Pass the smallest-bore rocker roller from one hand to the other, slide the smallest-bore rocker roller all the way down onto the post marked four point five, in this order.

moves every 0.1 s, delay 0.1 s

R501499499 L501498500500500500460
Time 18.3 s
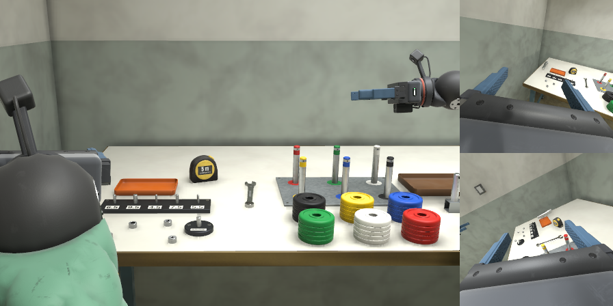C515 R571540522401507510511518598110e751553516 L443536383462507592592510537110e519606246

L502500502499500500460
L504502506498499499460
L507507515495499497460
L510512526492498495460
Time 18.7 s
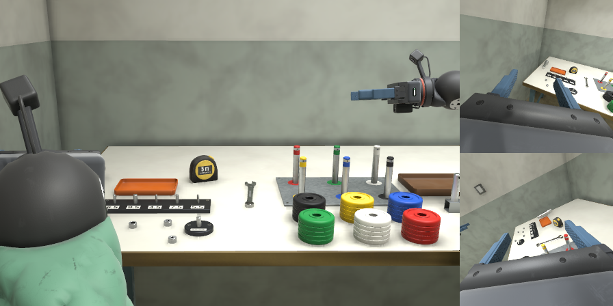C515 R571540522401507510511518598110e751553516 L444538386461511592592509538055e516604247

L512516533490497494500
L514519537489497493500
L515520539488497493500
L515520539487497493500
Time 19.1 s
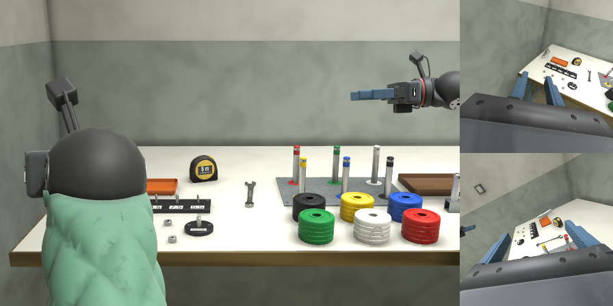C515 R571540522401507510511518598110e750553516 L449547402460529587591506541034e504596252

L515519536488497493500
L514517533489497493500
L513516531490498493500
L513516531490498494500
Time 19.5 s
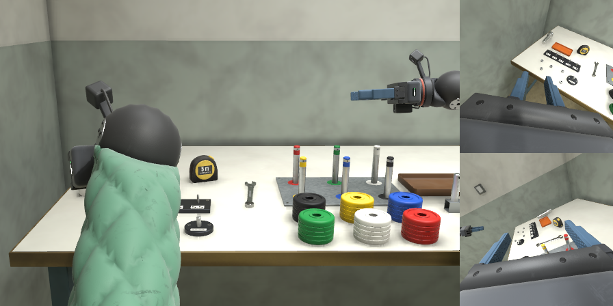C515 R571540522401507510511518598110e751553516 L454555417460547578590503544034e490586263

L513517531490498494500e481508549
L514517534489498493500e484517560
L515518537489497492500
L516519539488497492500
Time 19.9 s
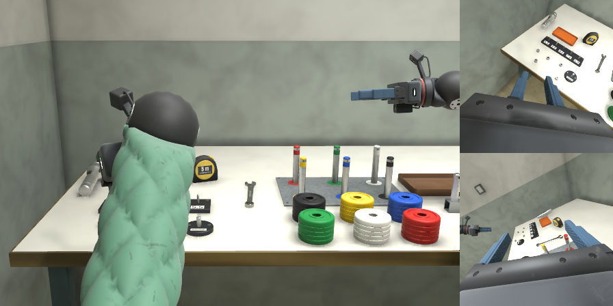C515 R571540522401507510511518598110e751553516 L458562430462561570589502546034e485589278

L518521540487497492500
L517522539487497493500
L516524537487497492500
L514526533488497492500
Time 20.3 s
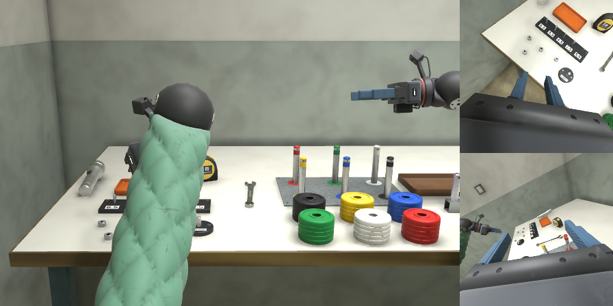C515 R571540523401507510511518598110e751553516 L465573448467577555586501550034e480593306

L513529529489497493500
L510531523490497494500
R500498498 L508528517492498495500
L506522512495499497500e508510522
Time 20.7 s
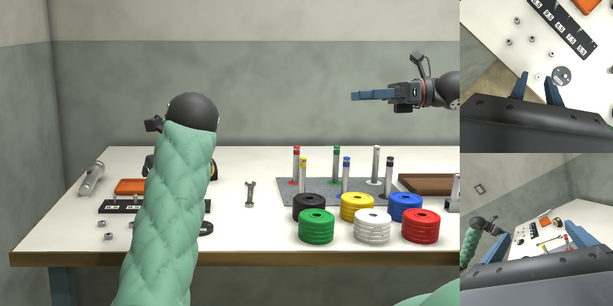C515 R571540523401507510511518598110e751553516 L470588461475589539584500554034e481597328

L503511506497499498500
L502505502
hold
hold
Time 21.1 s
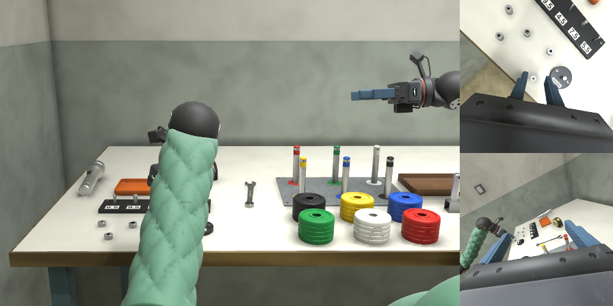C515 R571540523401507510511518598110e751553516 L471591463476590536584500555034e482599331

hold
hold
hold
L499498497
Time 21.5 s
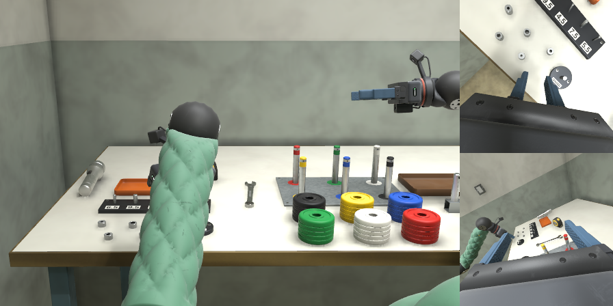C515 R571540523401507510511518598110e751553516 L471591463476590536584500555034e482599331

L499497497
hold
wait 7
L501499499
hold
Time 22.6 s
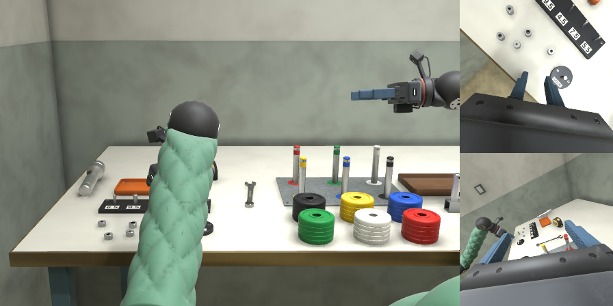C515 R571540522401507510511518598110e751553516 L471591462476590536584500555034e482599330

hold
hold
L494498501
L487498503
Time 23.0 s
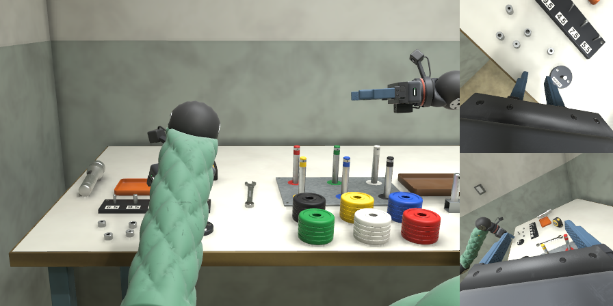C515 R571540523401507510511518598110e751553516 L470591463476590536584500555034e482599331

L476499507
L468500510
L463499511
L465498510
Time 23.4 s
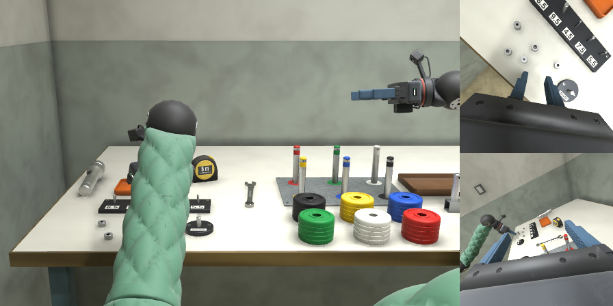C515 R571540523401507510511518598110e751553516 L459591466476590536584500555034e481597333

L474499508
L483498505
L492498501
hold
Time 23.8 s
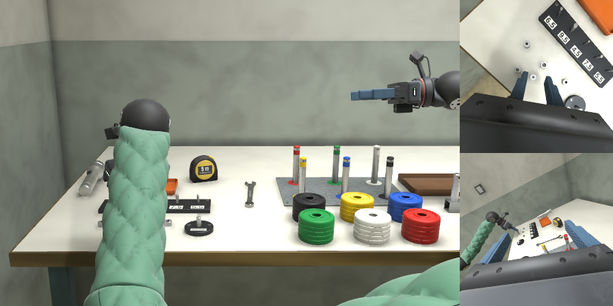C515 R571540523401507510511518598110e751553516 L449591469476590536584500555034e479593336

L500499499
hold
hold
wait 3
L500505499
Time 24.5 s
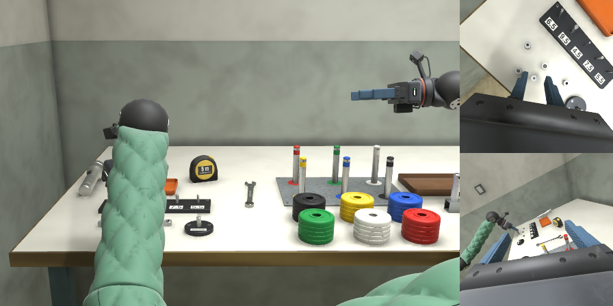C515 R571540523401507510511518598110e751553516 L449591469476590536584500555034e479593336

L499512499
L498518500e506510502
L498519500e507511502
L500516499
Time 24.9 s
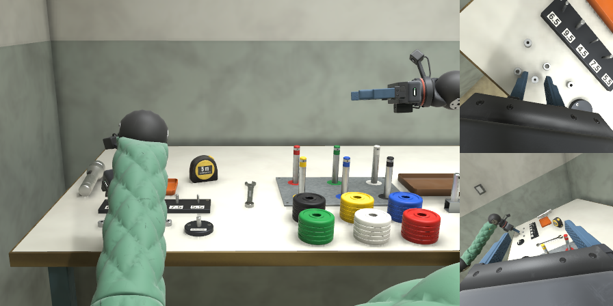C515 R571540522401507510511518598110e751553516 L448597470476590536584500555034e480595335

L500511498
L500505498
hold
hold
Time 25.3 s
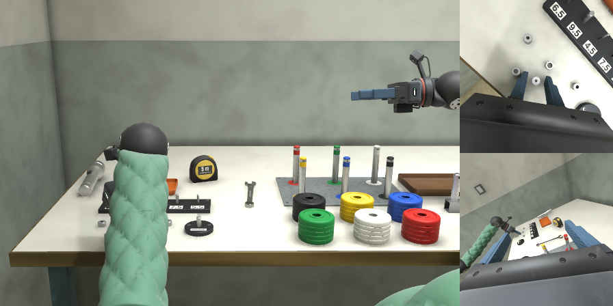C515 R571540522401507510511518598110e751553516 L448601469476590536584500555034e482598334

R500499499500500500460 L500498499500500500475
R500499499500500500460
R500498498500500500460
R501498498500500500460
R501498498500500500460
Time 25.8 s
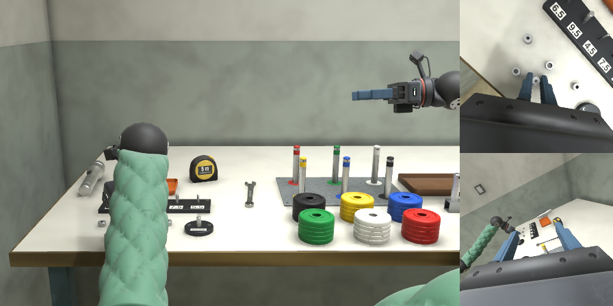C515 R571540522401507510511518598063e751553516 L448601469476590536584500555016e482598334

hold
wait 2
R499499499 L500498499
R496498498498500500500 L500492499
R492496498495499499500 L501484500502501500500
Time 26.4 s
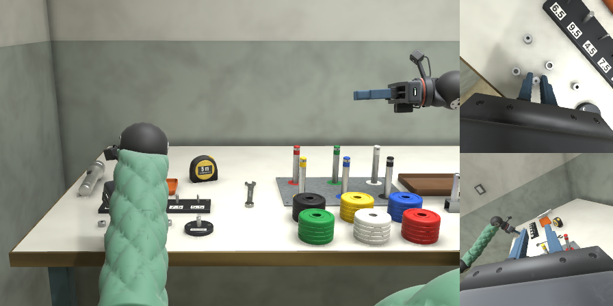C515 R571540523401507510511519598034e750553516 L448601469476590536584500555016e481597334

R484494497491498498500 L504473503506503499500
R477493496487497497500 L507464506511505498500
R473493495484497497500 L509460508514506497500
R472492495484497497500 L510463509516507497500e504506503
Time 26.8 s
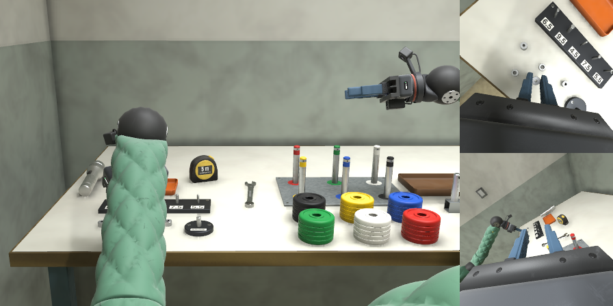C515 R563539522401512505509533594034e741548521 L450589472480586547586493550016e480596333

R472491495483496497500 L512464510517507497500e507510503
R471491495483496496500 L512466511517507497500
R471491495483496496500 L512466510517507498500
R470491495483496496500 L513467510517507498500
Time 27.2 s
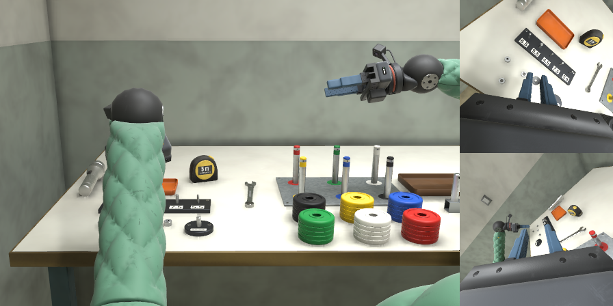C515 R551536520402517496506555583034e728543526 L455574477489573568590479538016e483599333

R469490495483497497500 L513467510517508497500
R469490495483497497500 L513467510516508497500
R469490495483497497500 L513468509516507497500
R469489495483497497500 L513468509516507497500e512514514
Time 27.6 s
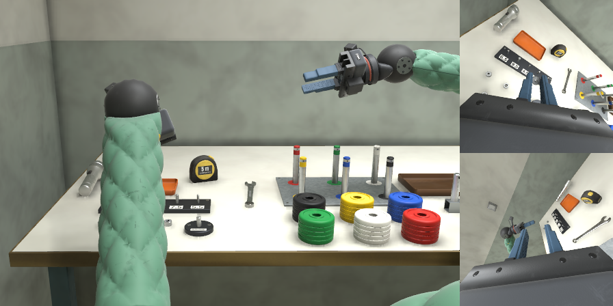C515 R537532518403520486506575566034e713542530 L460561481500555584592468521016e485603335

R468490494483496496500 L513468509517507498500
R467489495483496497500 L513467509517507498500
R466488495483497497500 L513467508517507497500
R465488495483497497500 L514467508517507497500
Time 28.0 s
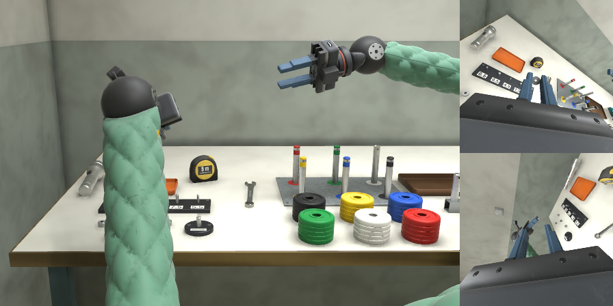C515 R525529517405520477507587548034e700545531 L465549485509536593593463505016e489607339

R465488495484497497500e452509499 L513467508516507497500
R465489494483496497500e452507498 L514467508516507497500
R466488494483497497500e453508496 L513467507517507498500
R466487494483497497500e451510494 L514466507517508498500
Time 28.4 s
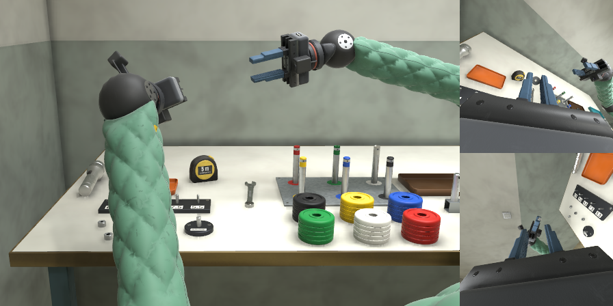C515 R507524515408518465510597522034e678547531 L470534489521509597590460484016e495612349

R467487493483497497500e452510492 L513466507517507497500
R469489492483497497500e455509491 L514468507516507497500
R470488489483497497500 L514468506516507497500
R473489487484497497500 L512472505514506498500e520505535
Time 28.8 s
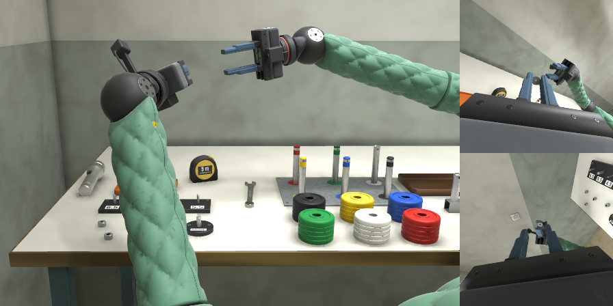C515 R494520512411513457515599500034e665548529 L475522492530488594587463467016e500614358

R478491482484497497500 L509479503511504498500
R484492479485497497500 L507485502507503499500
R490493481489498498500e480507493
R494495487493499499500e486504495
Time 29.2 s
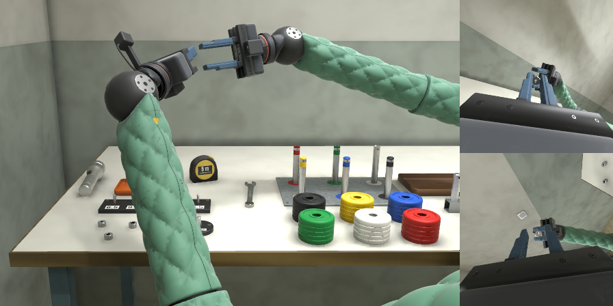C515 R483517504414507450521595476034e651550525 L479513494537471588583467455016e507616369

R499497494 L501498499
R501498498
hold
hold
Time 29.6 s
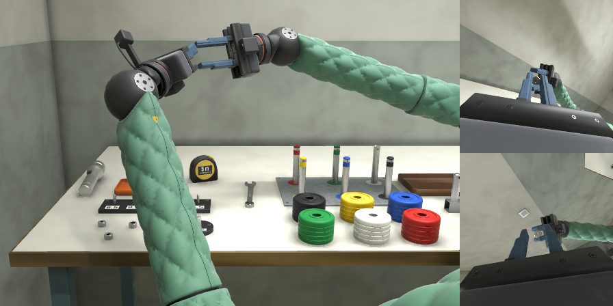C515 R482516501414505449522594472034e650550525 L479513494537471589583467455016e507616369

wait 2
R502497499 L502498500
R503496499 L503497500
hold
L502498500
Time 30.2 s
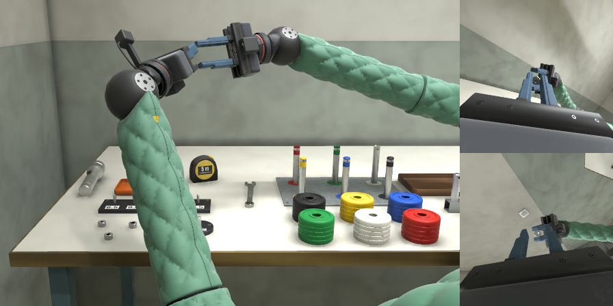C515 R482516501414505449522594472034e651550525 L479513494537471589583467455016e506616369

hold
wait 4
R499498495
R496497491499499500500
R495497488
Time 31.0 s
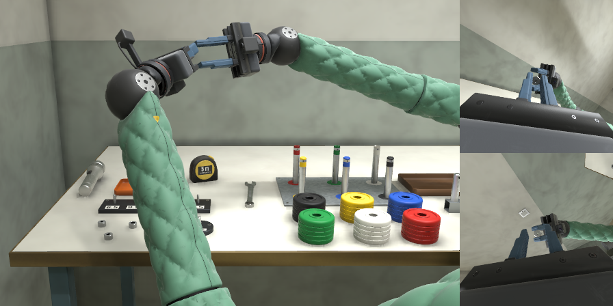C515 R481515500414505449522593472034e649550524 L479513494537472589583467455016e507616369

R495497489
R496496490
R497497492
hold
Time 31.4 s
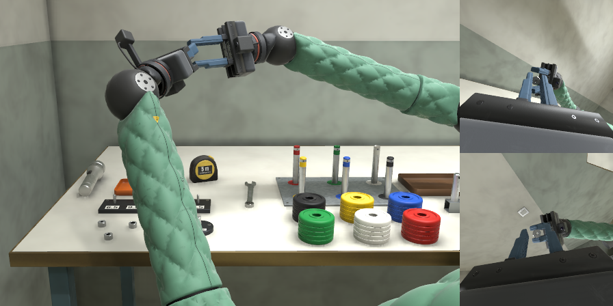C515 R479515495414505449522593472034e647550524 L479513494537471589583467455016e507616369

R501498499
L502498500
hold
R502498499500500500475
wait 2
